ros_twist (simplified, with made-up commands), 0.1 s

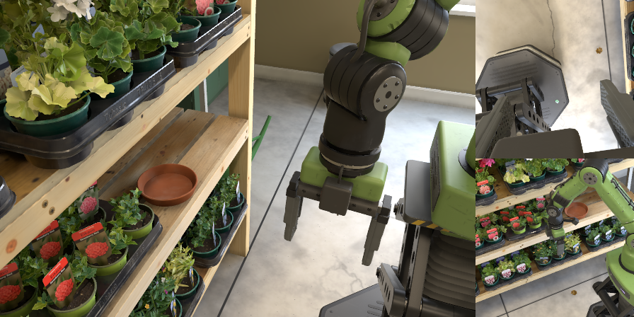R 288 -250 251, 5 -3 -100, -6 -100 3, 94. Camera 714 -227 655, -78 -28 -56, -34 94 1

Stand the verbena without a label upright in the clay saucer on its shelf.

twist: {linear: {x: -0.079, y: -0.183, z: -0.084}, angular: {x: -0.27, y: -0.55, z: -0.47}}
gripper: {position: 0.094}
